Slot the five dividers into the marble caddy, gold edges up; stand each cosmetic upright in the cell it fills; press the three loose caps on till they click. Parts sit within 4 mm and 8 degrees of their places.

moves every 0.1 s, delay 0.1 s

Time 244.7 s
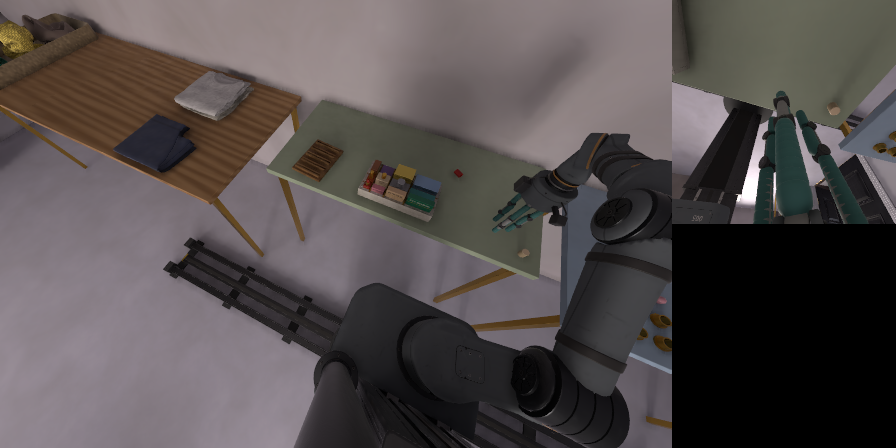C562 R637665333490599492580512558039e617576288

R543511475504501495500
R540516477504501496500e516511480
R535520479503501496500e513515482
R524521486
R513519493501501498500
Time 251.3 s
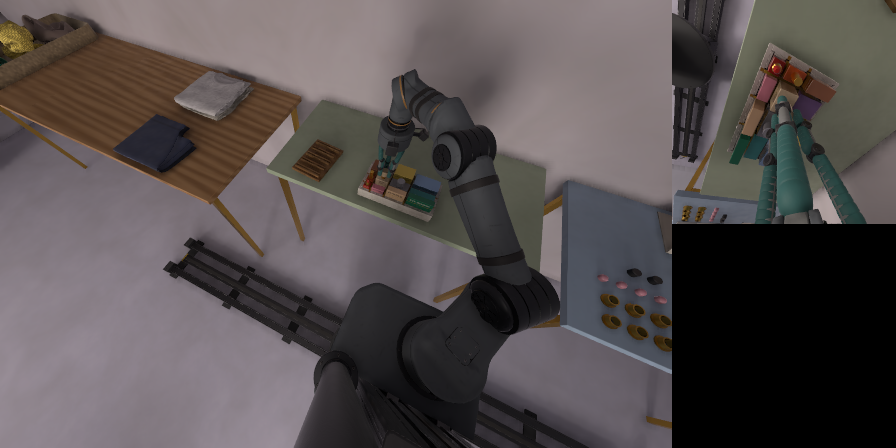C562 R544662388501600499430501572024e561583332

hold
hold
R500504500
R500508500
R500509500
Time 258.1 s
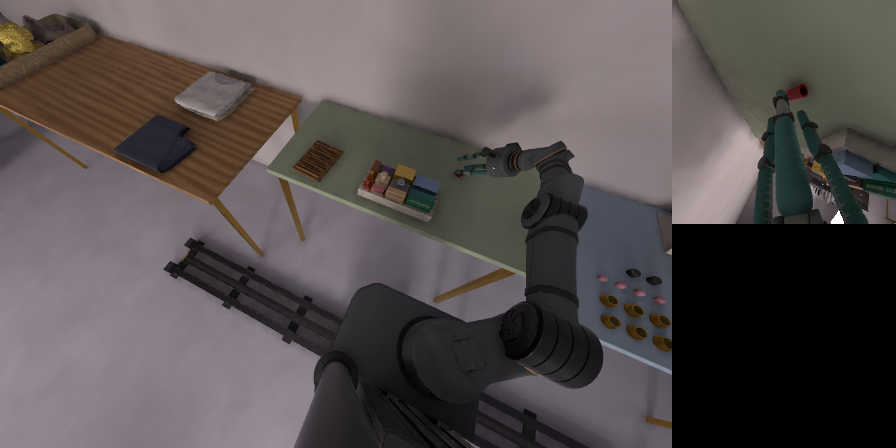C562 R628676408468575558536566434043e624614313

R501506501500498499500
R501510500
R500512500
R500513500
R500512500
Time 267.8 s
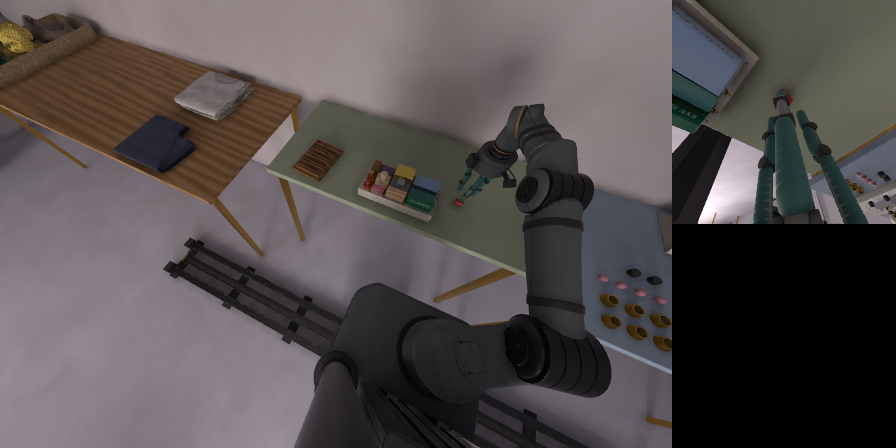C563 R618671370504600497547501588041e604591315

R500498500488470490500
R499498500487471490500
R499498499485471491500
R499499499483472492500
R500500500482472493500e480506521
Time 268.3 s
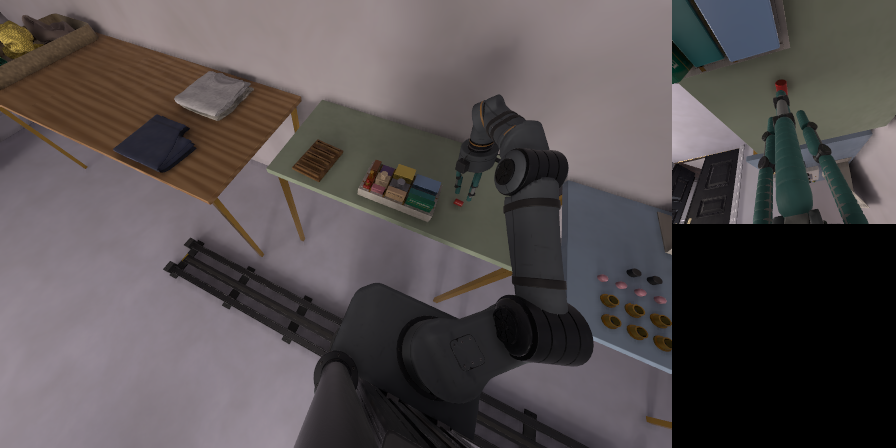C562 R618669371527595484492519598041e593588325

R500500501481473494500
R500501500480473494500
R499503500478474495500
R499506500477476496500
R499509500478478496500
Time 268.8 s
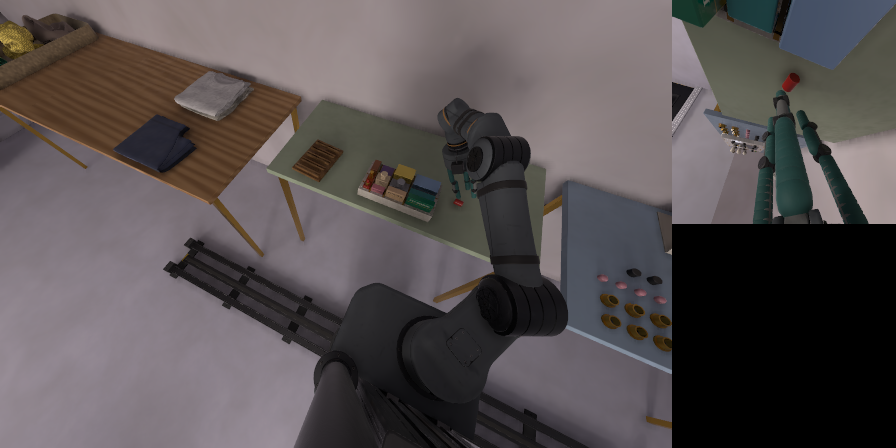C562 R618670371549582470451554569041e582591336

R499513500482483497500
R500516500488488498500
R501511500494494499500
hold
R500500500
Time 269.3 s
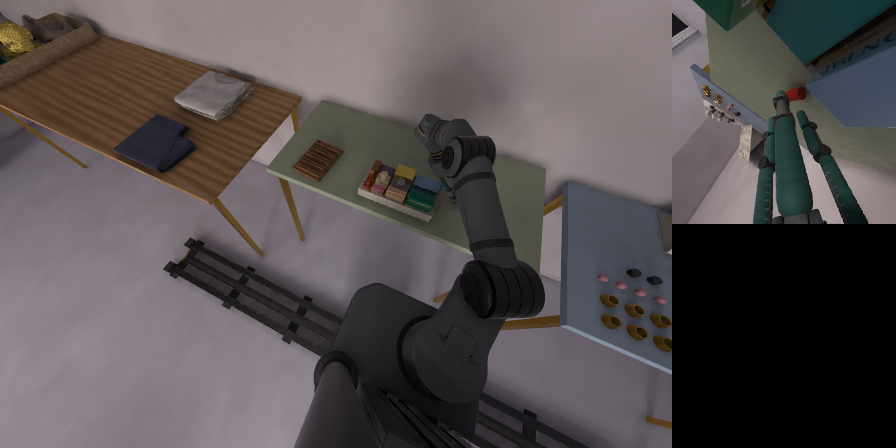C563 R618676370561571464439571535041e575598344

hold
R499501500500501500500
R500503502500505500500
R501506503500509500500
R501509502500507500500
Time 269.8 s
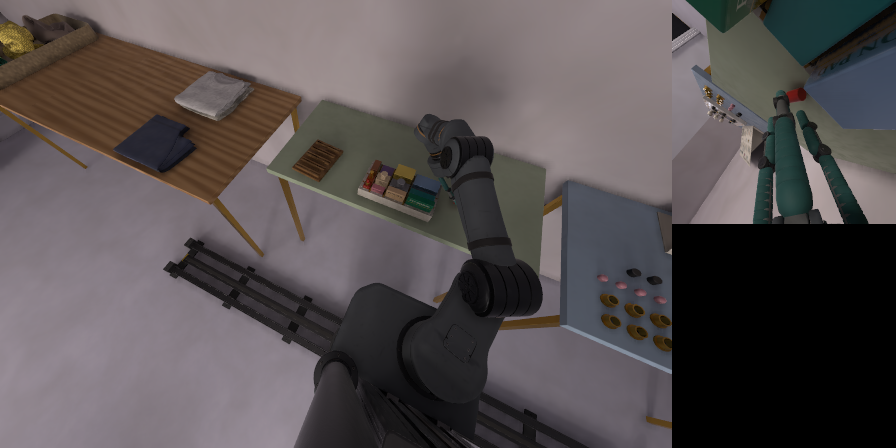C562 R618676371560570462440571537041e574600346

R500512500
R500512499e498504503
R500511500
R500508501
R500504501501500500479
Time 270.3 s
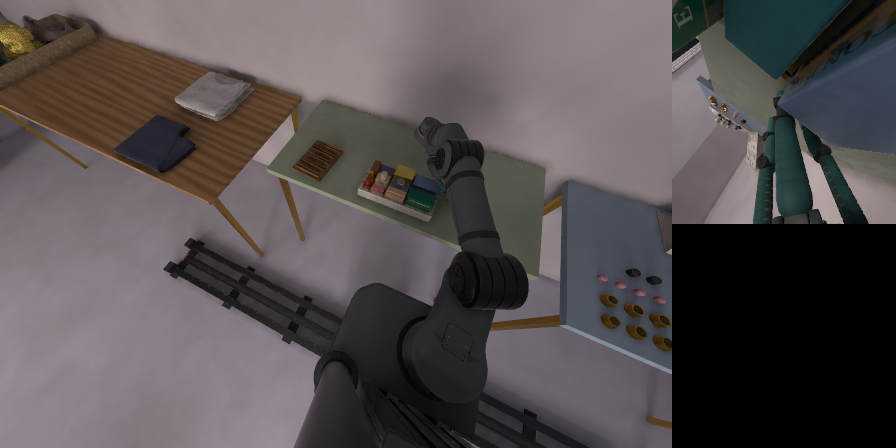C562 R618683371557570458442571540041e574605349

R500502500
hold
hold
hold
hold
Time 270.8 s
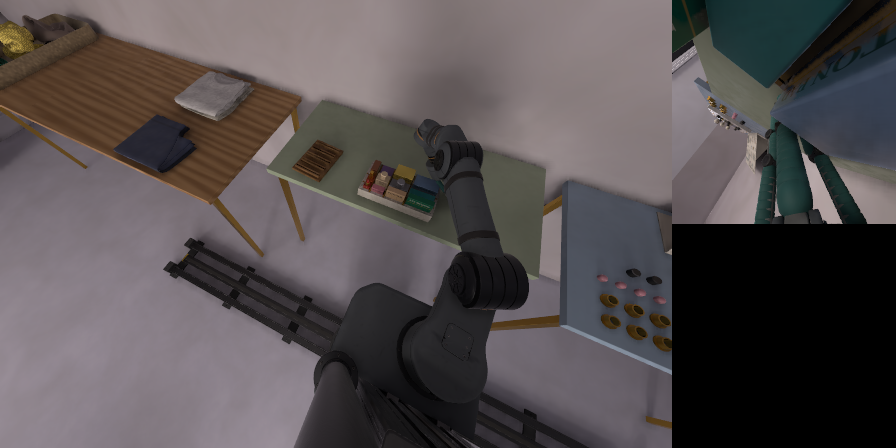C562 R618684371557571459442571541028e574606349

hold
hold
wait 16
R500490500
R499478500
R495466501503502499500
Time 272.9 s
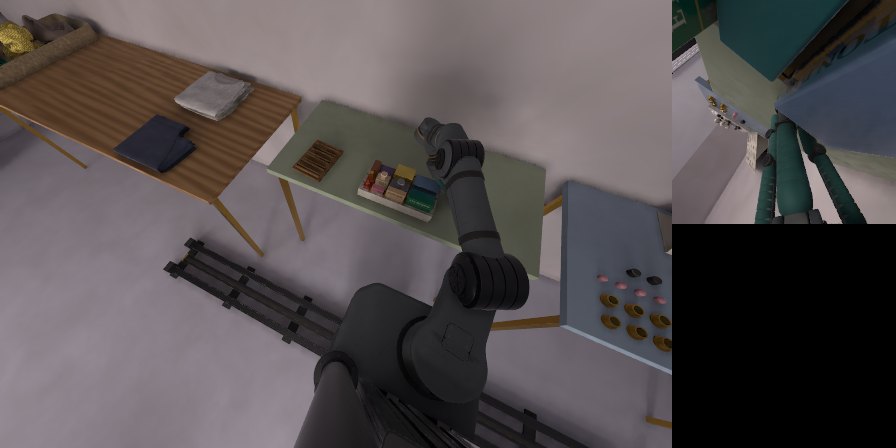C563 R618681371557571459442571541027e574605348

R490459501506506496500
R480458503511511492500
R471461504516515489500
R465469505519518488500e479485493
R464477505520520488500
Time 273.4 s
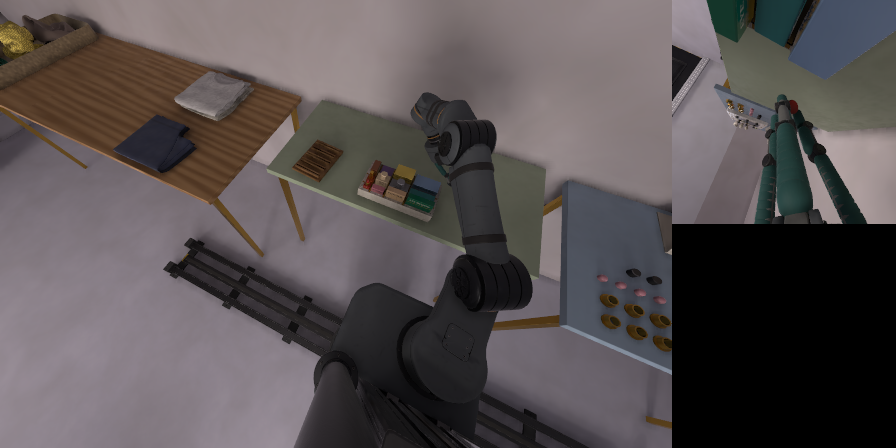C562 R610662373559572463457567561027e569588345

R465485506521520488500
R463490507522520489500
R462492506523520489500
R463494506523519490500
R464496506522519490500e477509498
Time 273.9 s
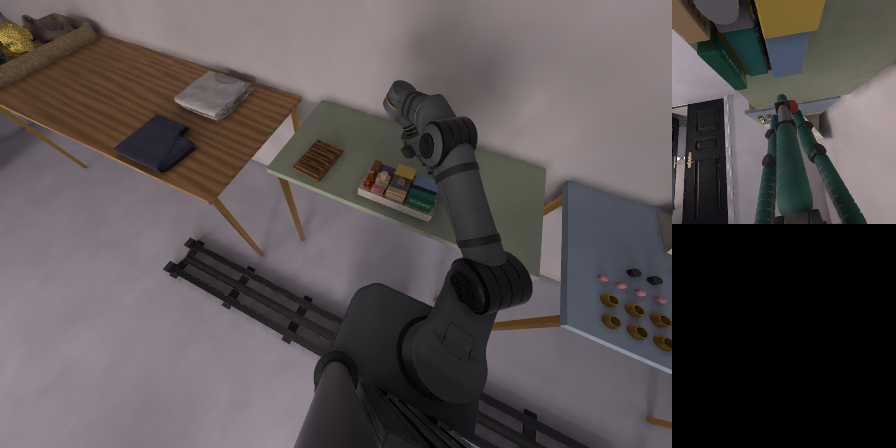C562 R588652376563572471502535594027e557585342

R463496507523520491500
R464497506523520492500
R463496506524520492500
R463496506524520492500
R463496507524519493500
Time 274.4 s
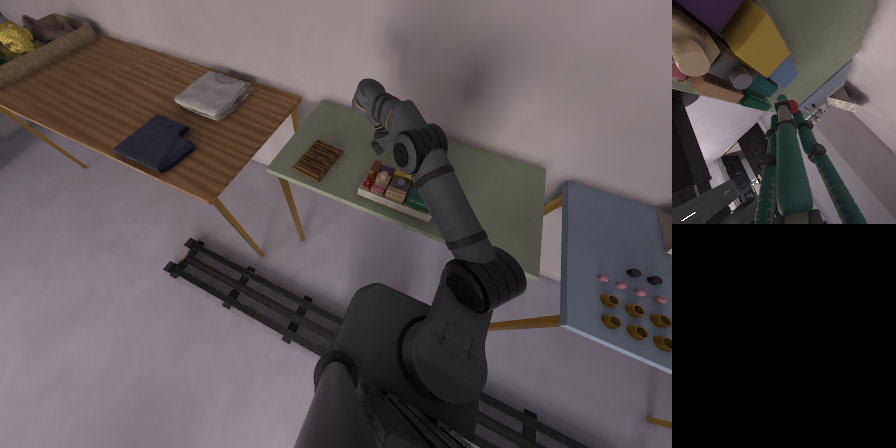C562 R567650380566572480541489591027e544589341

R464497507524519493500
R463498506525520494500e472514501
R463499506525519495500e472516501
R463501506524519495500
R464504507524519495500
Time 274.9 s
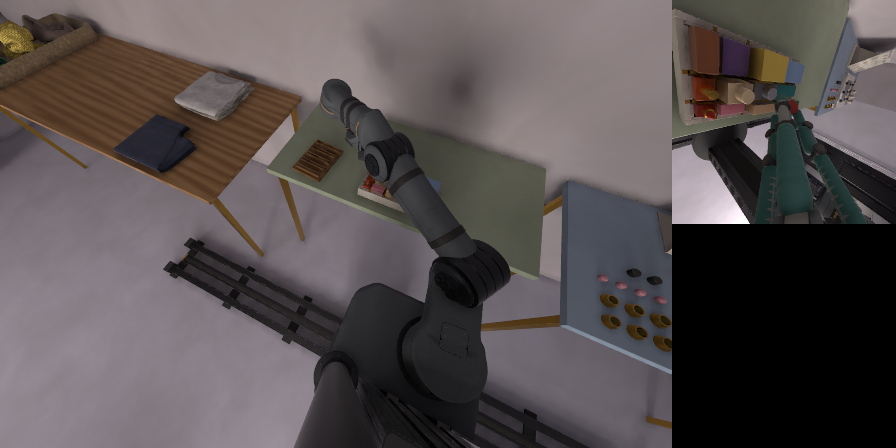C562 R547649383568572488565447555027e529595341

R464508507525519496500e469513501
R466516506524517497500e472513498
R469523505521515498500e475518497
R479526504515510499500e483520498
R490523503508504500500e493517500
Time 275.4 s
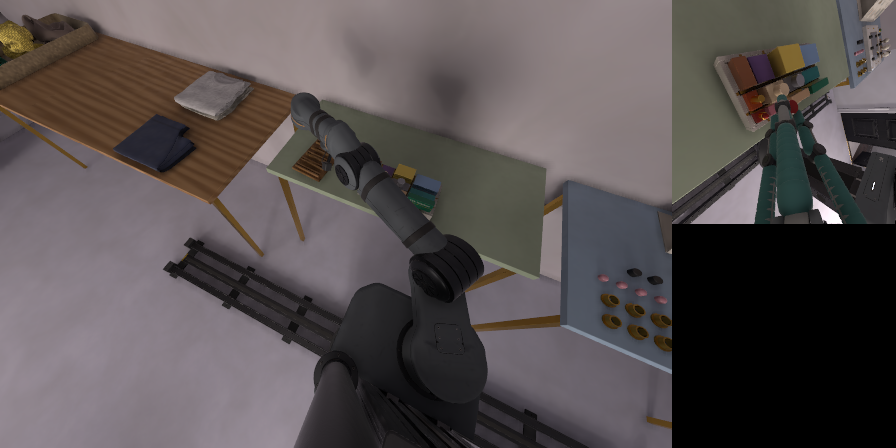C562 R529656386571571495571429505027e512603342

R499514502503501500500e499510500
hold
hold
R499499500
hold
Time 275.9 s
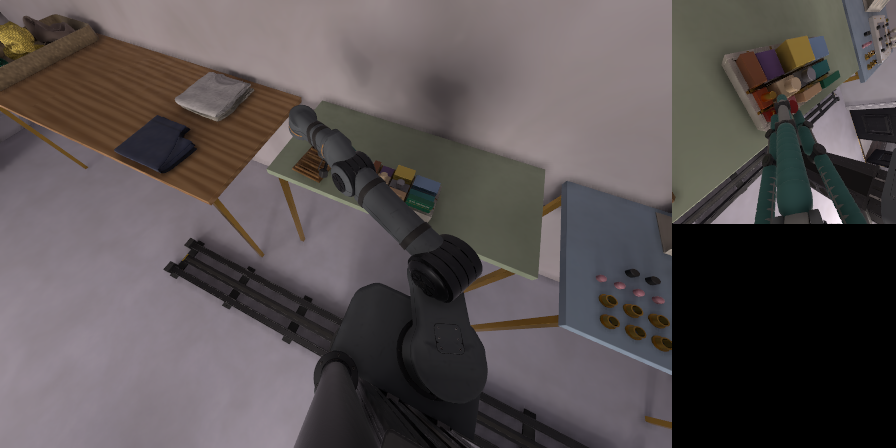C562 R528663387571571497571429500027e510609341

hold
R500500500
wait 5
R500500500500501500500
R498501497500503500500
R496504495500504500500
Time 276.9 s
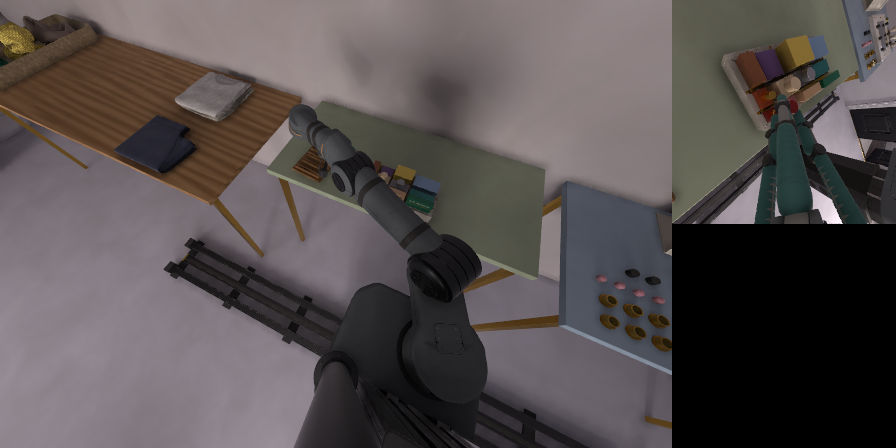C562 R527663386571571496571429499027e510609341

R496508496
R499511499
R500513500e500505500
R500512500
R499507501
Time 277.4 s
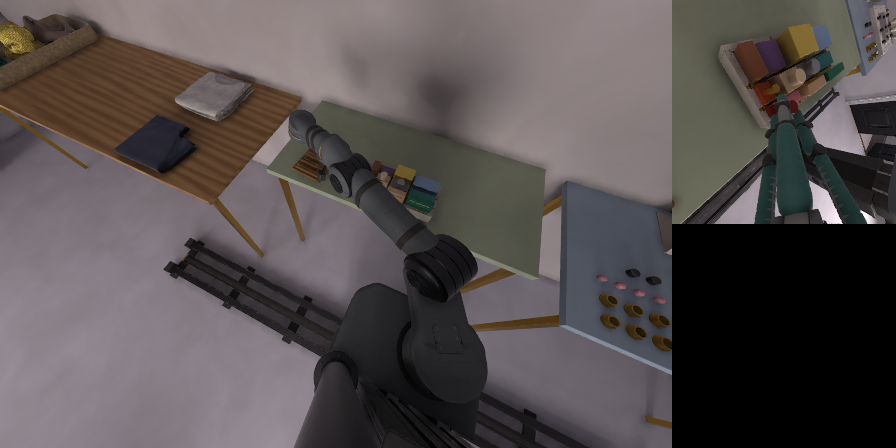C562 R527668385571570494570429497027e508611342

hold
hold
R501500500
hold
hold
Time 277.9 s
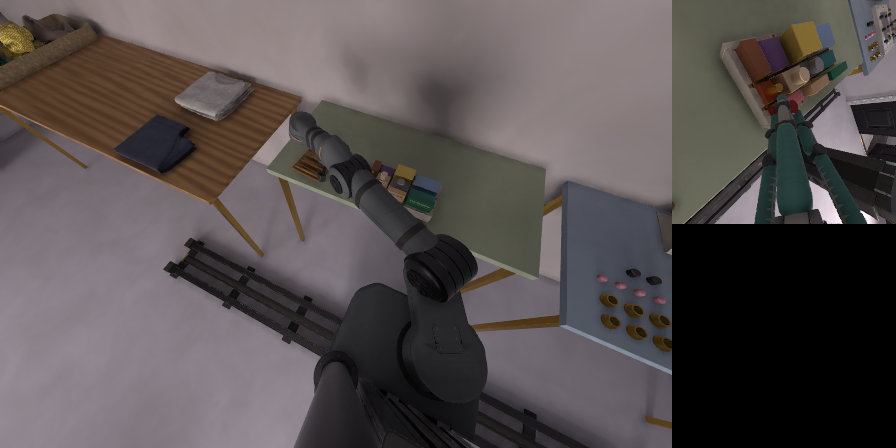C562 R527669385571571494571429497027e509612342

hold
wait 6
R500504500
R500508500
R500508500
R501507500
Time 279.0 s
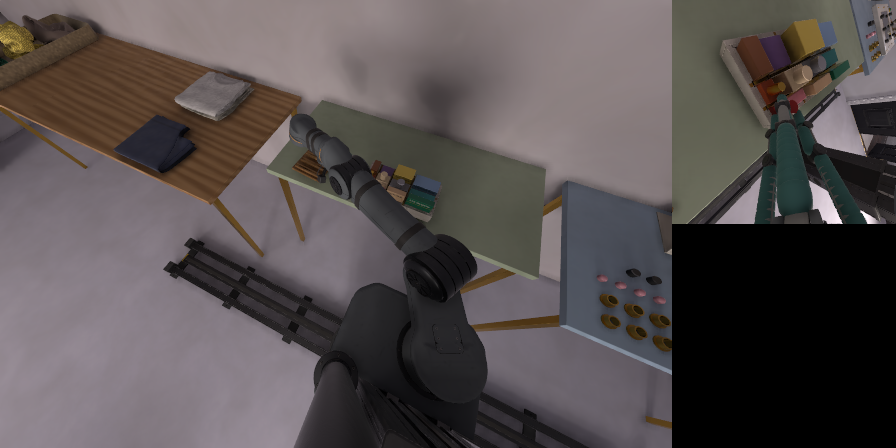C562 R526671385571570494570429498027e508613342

R501506500
R502508500
R502508500
hold
R502503500
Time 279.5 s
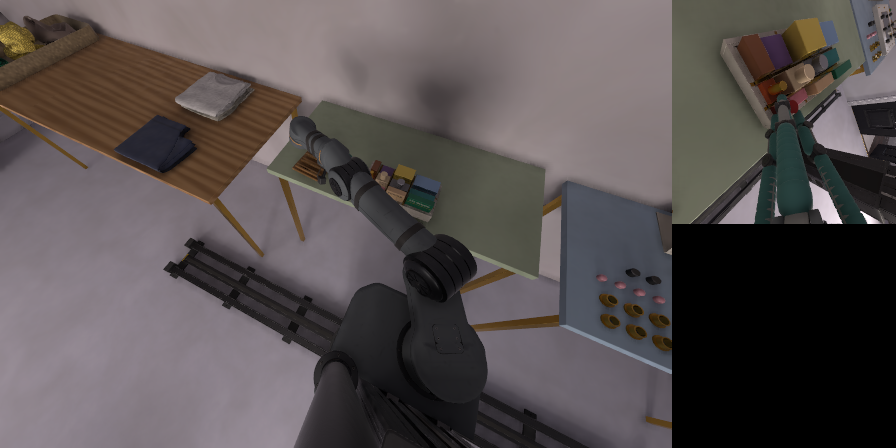C562 R527672386571570495570429497027e508615342

R501498500
R500494500
R499490500
hold
R500498500
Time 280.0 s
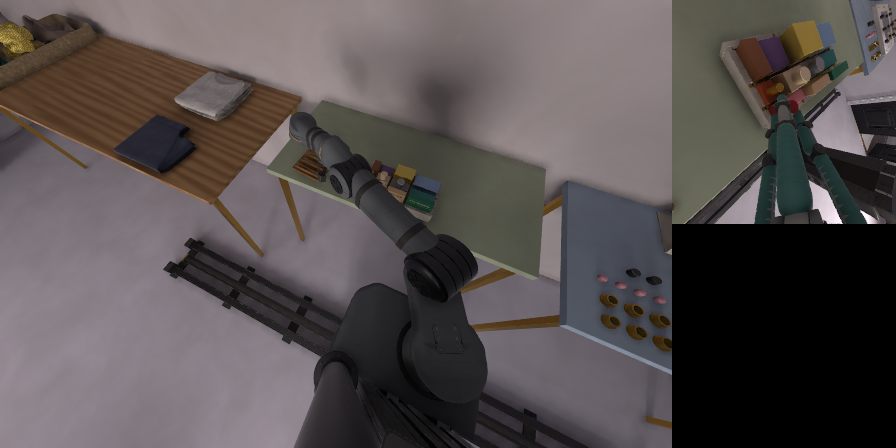C562 R526669385570571494571429497027e509612342

hold
hold
hold
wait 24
R500505500
R500510500
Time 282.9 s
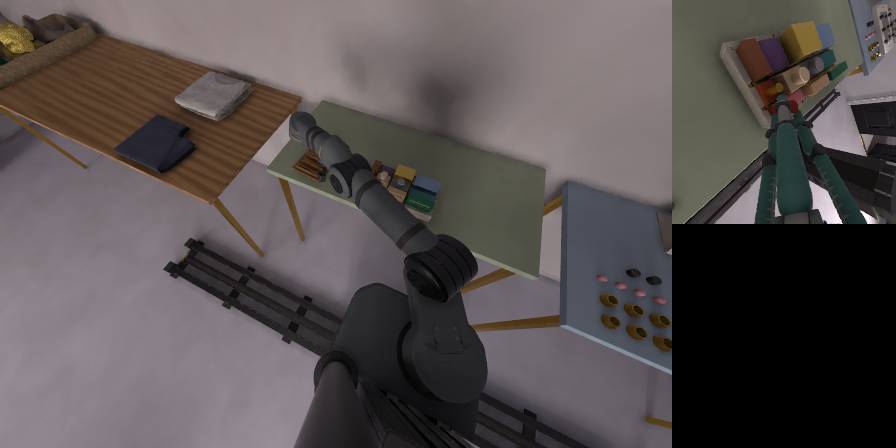C562 R527669385571571494571429497027e509612342

R500508500
hold
R500501500
hold
hold
R500501500500500500510
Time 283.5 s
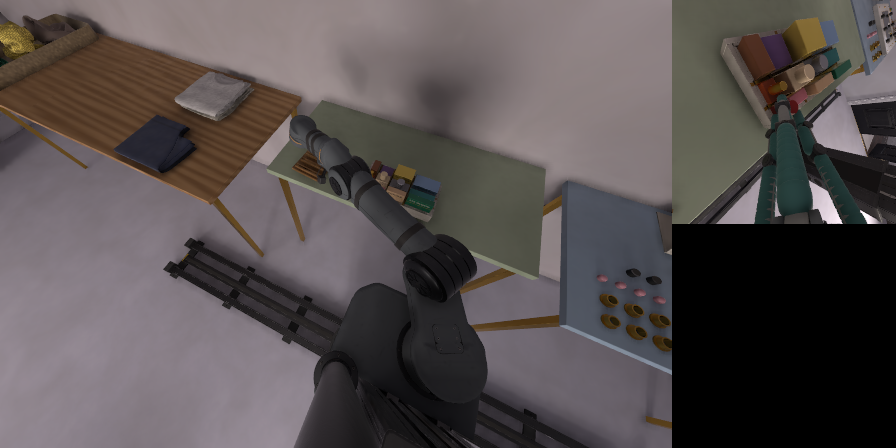C562 R526672385571570494570429497027e508614342

R500501500500500500508
hold
hold
hold
hold
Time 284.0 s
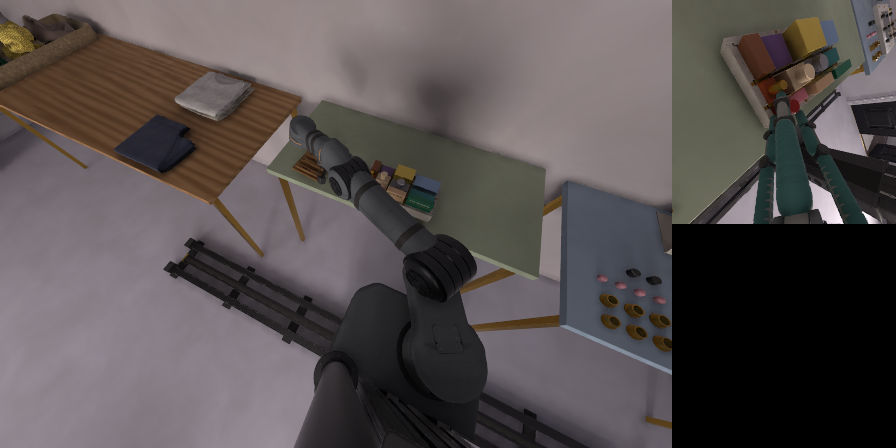C562 R526672385571570494570429497037e508614342

hold
hold
R501489500
R501477499500500500540
R501466494500500501540
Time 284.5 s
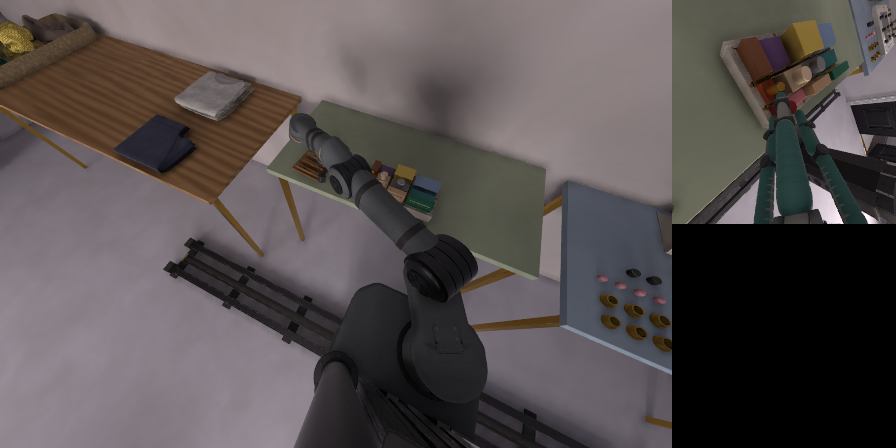C563 R527668385571570494570429497035e509612341

R501458489500500500540
R502453487500501500540e506461492
R501455486499501500540e505463491
R501462488499501499540e503468491
R501472491499501499533e501477494
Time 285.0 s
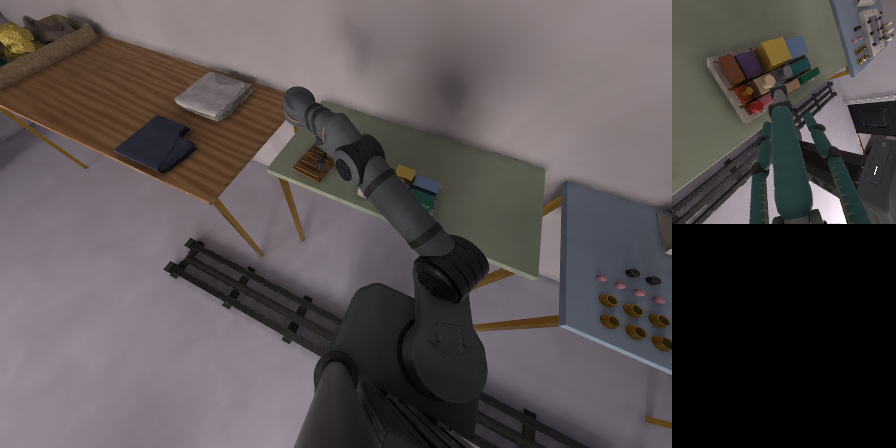C562 R527646380570572495571430497071e512594338

R501485495
hold
R500500500500500499500
hold
hold
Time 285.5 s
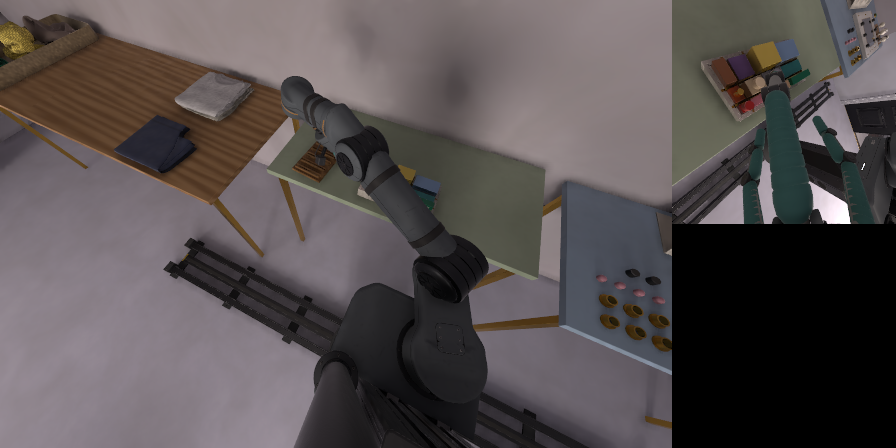C562 R527641378570571495571429497100e513588336

hold
hold
hold
hold
hold
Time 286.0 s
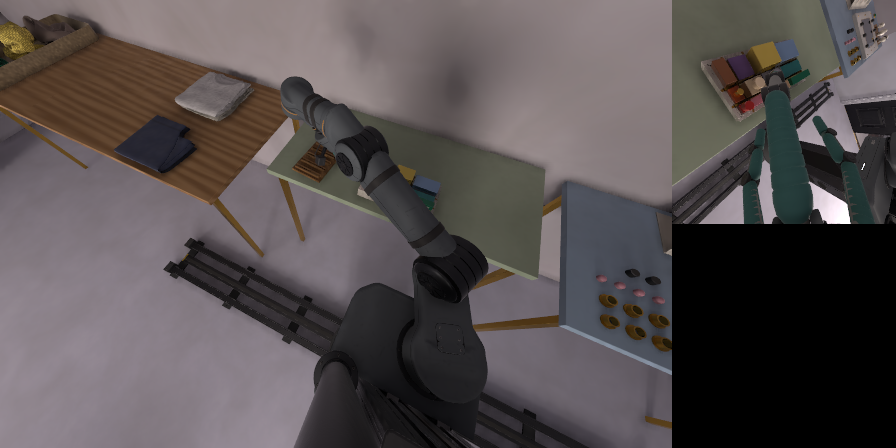C562 R527641378571571494571429497100e512588336

hold
hold
hold
hold
hold
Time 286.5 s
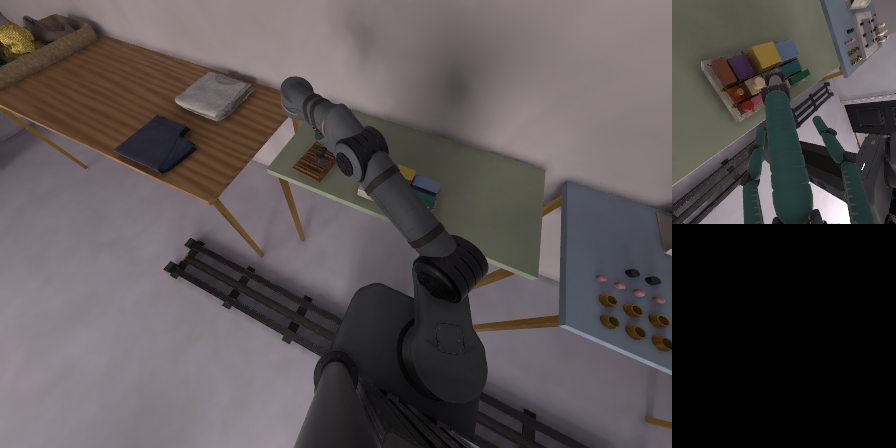C562 R527641378571571494571429497100e512588336

done
